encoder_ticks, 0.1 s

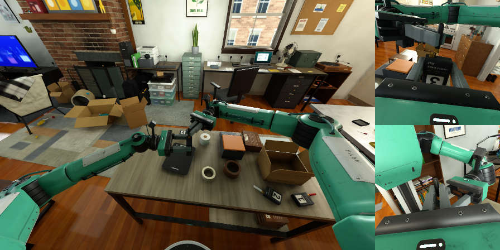R joints 84 27 -97 79 -4 90 -99, 513 -11 358, -79 61 -1, 61 79 -3, 9. L joints 48 44 -63 113 -40 31 -77, 500 -4 305, -1 -100 0, -100 1 0, 54. Torso joints 659. Base. Head 0 40. Camera 141 0 709, 76 0 -65, 0 -100 0
3006,2356,946,2942,2002,3071,924,9,2598,2549,1327,3333,1595,2402,1171,54,659,0,0,2048,2047,2503

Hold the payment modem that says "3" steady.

3004,2355,946,2941,2000,3071,922,6,2597,2549,1327,3333,1595,2402,1170,44,659,0,0,2048,2049,2503
